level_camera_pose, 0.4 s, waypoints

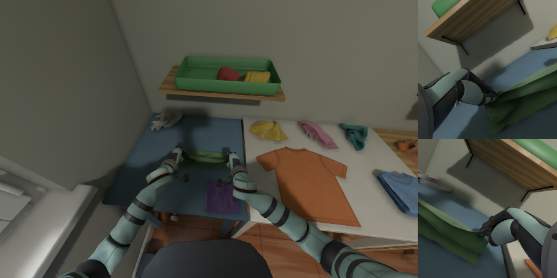R 87 559 353, -23 83 50, 16 -48 86, 0, tips 13 40 101, 20 45 105, 4 45 104. L -110 557 377, 27 84 48, 3 49 -87, 0, tips 12 -35 105, 19 -40 105, 3 -40 105. Base. Head -3 41. Camera 1354, 1 76 65, 100 -1 0
R522640338477583550516452586000t500500500i500500500m500500500 L472639344527584548503549413000t500500500i500500500m500500500 B500500500 E500500

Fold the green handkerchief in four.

R522637340t502511494i497489494m500495498 L473637345527584547503548412000t503479491i497513494m501505496 B501500501
